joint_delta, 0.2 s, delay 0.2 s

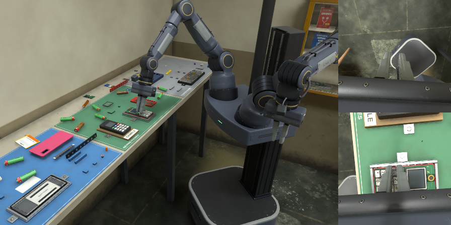R joints -11 39 -1 99 -11 25 -28, 542 -74 899, 30 29 -91, 70 -71 0, 8. L joints -26 -30 -52 112 -42 80 16, 200 473 1024, 0 0 -100, 58 -82 0, 15. Torso joints 498. Base. Camera 772 1070 1535, -27 -83 -49, -95 31 1

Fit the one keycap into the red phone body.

R503499501502500499498498 B500500500
